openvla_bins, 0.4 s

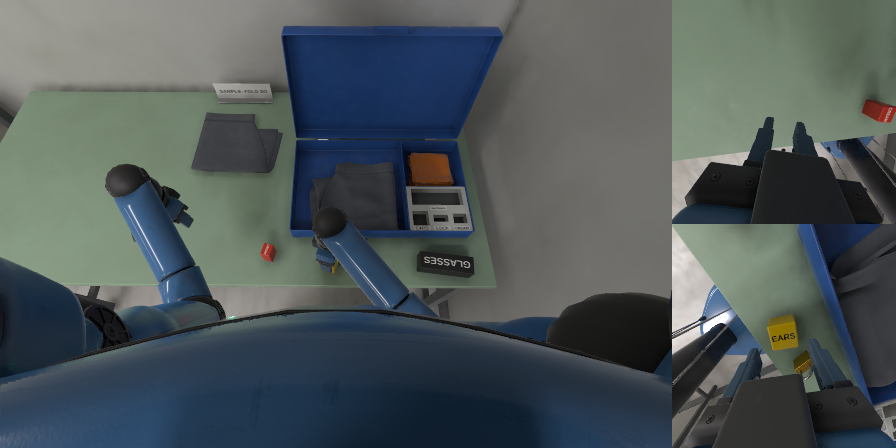R -12 91 858, 0 41 91, 32 -86 39, 68. L -423 -13 829, 0 32 95, 94 33 -12, 30. Base. Head 0 66. Camera 912, 0 -41 -91

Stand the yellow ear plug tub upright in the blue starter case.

124 133 143 128 128 128 184 128 128 128 128 128 128 80 128 128 128 128 128
